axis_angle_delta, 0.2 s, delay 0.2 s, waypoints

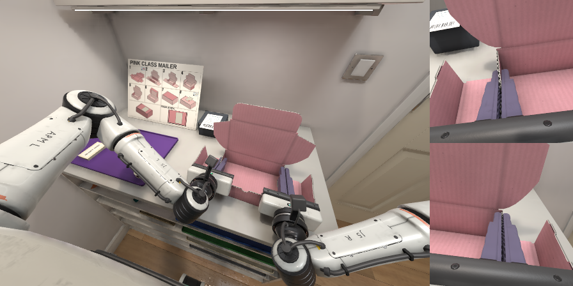R 482 -110 60, 97 -5 -22, -5 -100 -1, 2. L 495 100 27, 90 -6 -44, -6 -100 0, 3. Base. Head 17 43. Camera 148 25 452, 70 22 -68, 30 -95 0

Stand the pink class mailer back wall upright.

right position: 0.1 0.0 0.0; rotation: -0.61 0.67 0.43 0.7; gripper: 4.2
left position: 0.3 0.1 -0.5; rotation: 0.13 -0.81 0.57 1.4; gripper: 0.0
base: 0.0 0.0 0.0
head: -0.1 0.0
